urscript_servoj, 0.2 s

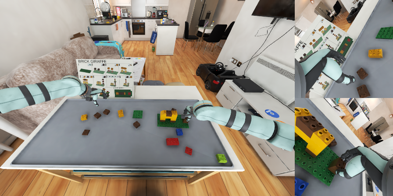R joints 60 65 -60 109 63 -83 96, 552 -245 50, -2 -2 -100, 99 -13 -2, 25, tips 13 20 104, 23 57 105, 5 59 105. L joints 86 74 -83 91 95 -45 32, 622 282 124, 0 0 -100, -93 37 0, 55, tips 12 -5 104, 18 -73 106, 3 -74 105. Torso joints 186. Base. Head 0 31. Camera 187 1 554, 73 0 -68, 0 -100 0
servoj([1.0553, 1.1290, -1.0456, 1.9111, 1.0985, -1.4472, 1.6787]) # right
rq_move(176) # right
set_thumb([0.013, 0.020, 0.104]) # right
set_index([0.023, 0.057, 0.105]) # right
set_middle([0.005, 0.059, 0.105]) # right
servoj([1.5047, 1.2889, -1.4534, 1.5812, 1.6520, -0.7868, 0.5649]) # left
rq_move(80) # left
set_thumb([0.012, -0.005, 0.104]) # left
set_index([0.018, -0.073, 0.106]) # left
set_middle([0.003, -0.074, 0.105]) # left
set_torso([0.186])
set_base([0.000, 0.000, 0.0000])
set_head([-0.0016, 0.5492])

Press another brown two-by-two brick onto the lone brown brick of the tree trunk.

servoj([1.0426, 1.1174, -1.0518, 1.8932, 1.0785, -1.4268, 1.6676]) # right
rq_move(222) # right
set_thumb([0.017, 0.057, 0.086]) # right
set_index([0.016, 0.033, 0.094]) # right
set_middle([0.004, 0.046, 0.100]) # right
servoj([1.5059, 1.2839, -1.4532, 1.5741, 1.6563, -0.7891, 0.5614]) # left
set_thumb([0.012, -0.006, 0.104]) # left
set_index([0.017, -0.073, 0.105]) # left
set_base([0.000, 0.000, 0.0004])
